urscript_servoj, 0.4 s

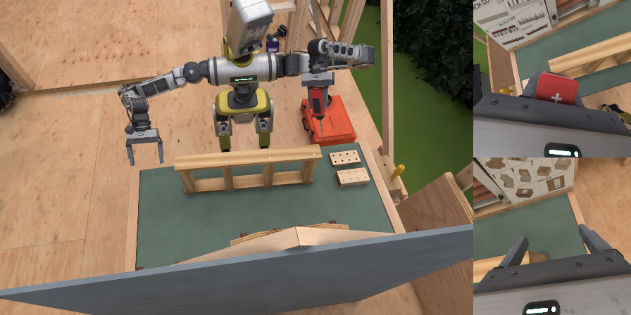R joints 49 76 -17 113 72 -83 27, 483 -399 341, 72 0 -69, 0 -100 0, 100. L joints 135 75 -79 134 98 -97 27, 347 265 423, 70 -2 -72, -40 -84 -36, 42. Torso joints 467. Base. Camera 1096 -63 1317, -52 0 -85, 7 100 -4
servoj([0.8529, 1.3280, -0.2941, 1.9730, 1.2507, -1.4497, 0.4630]) # right
rq_move(24) # right
servoj([2.3477, 1.3063, -1.3849, 2.3387, 1.7173, -1.6922, 0.4770]) # left
rq_move(158) # left
set_torso([0.467])
set_base([0.000, 0.000, 0.0000])

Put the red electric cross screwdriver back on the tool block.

servoj([0.8509, 1.3293, -0.2940, 1.9735, 1.2502, -1.4480, 0.4636]) # right
servoj([2.3031, 1.6698, -1.3458, 2.3678, 1.6261, -1.6981, 0.2003]) # left
rq_move(208) # left
set_base([0.000, 0.000, -0.0004])
